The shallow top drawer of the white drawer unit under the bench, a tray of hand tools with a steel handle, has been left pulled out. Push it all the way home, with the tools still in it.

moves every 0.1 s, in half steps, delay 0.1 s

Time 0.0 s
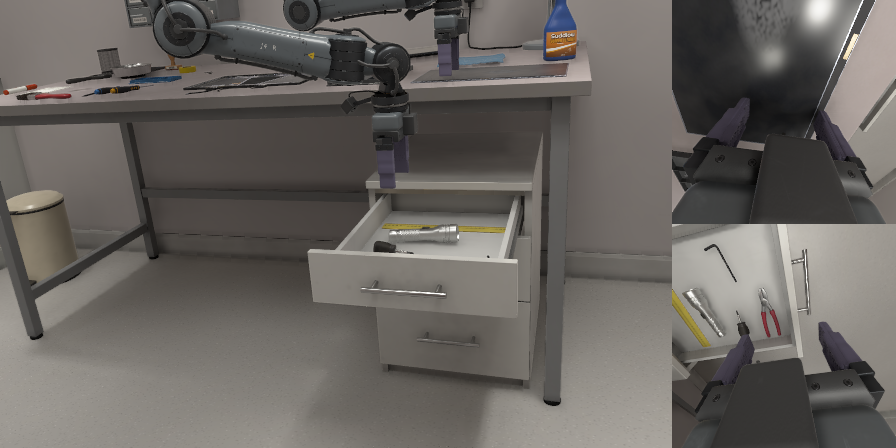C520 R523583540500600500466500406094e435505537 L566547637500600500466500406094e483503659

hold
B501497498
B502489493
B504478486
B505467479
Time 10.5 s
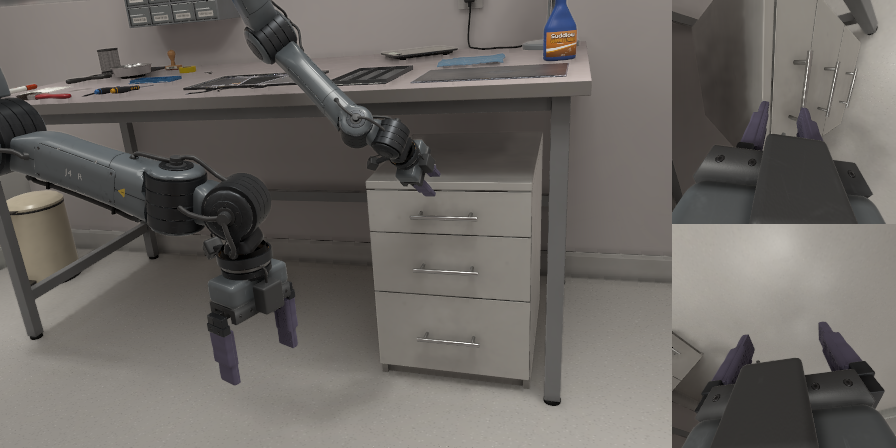C520 R466610431500600500435500424094e384532460 L549608612547568556467572439050e464515614

L480474477502500499537
L490484486
L496492493500500500500
hold
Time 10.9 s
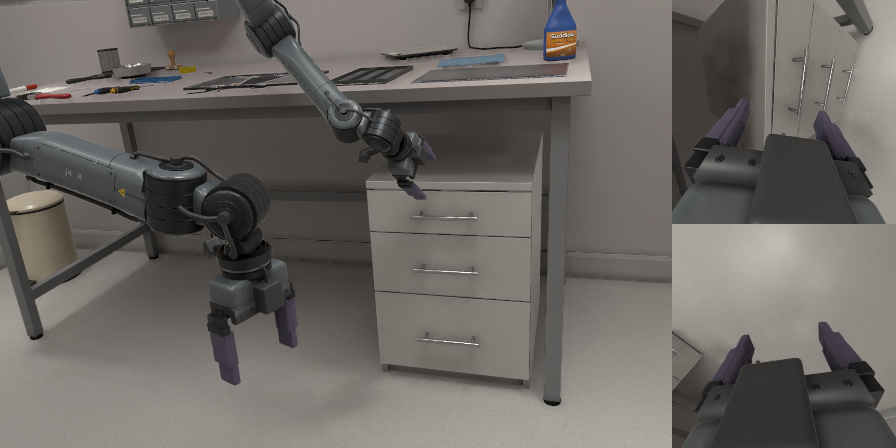C520 R467610431500600500435500424094e384532460 L546603607547568556467573440094e463512618

hold
hold
hold
hold
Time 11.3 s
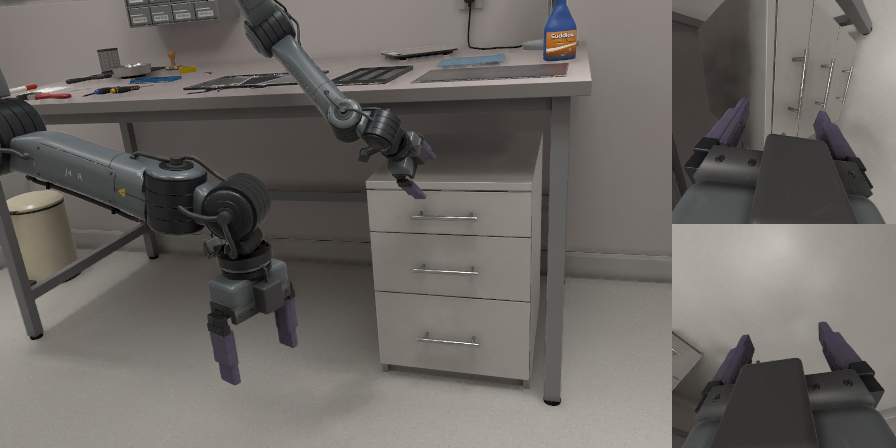C520 R467610431500600500435500424094e384532460 L546603607547568556467573440094e463512618

hold
hold
hold
hold
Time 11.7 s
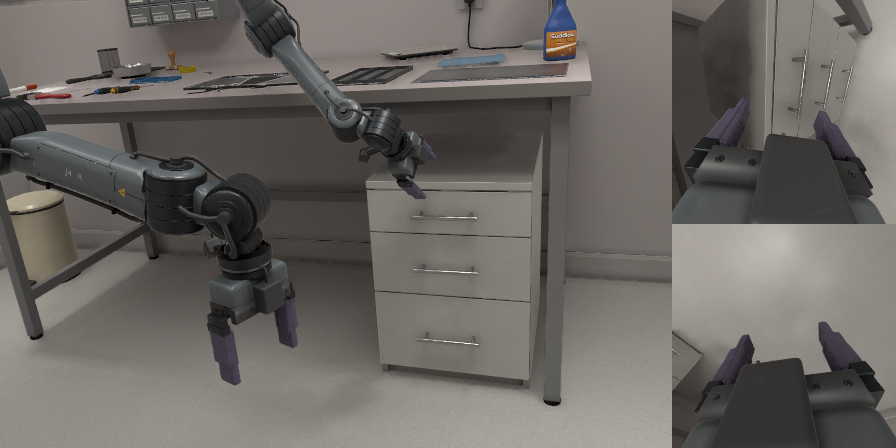C520 R467610431500600500435500424094e384532460 L546603607547568556467573440094e463512618

done
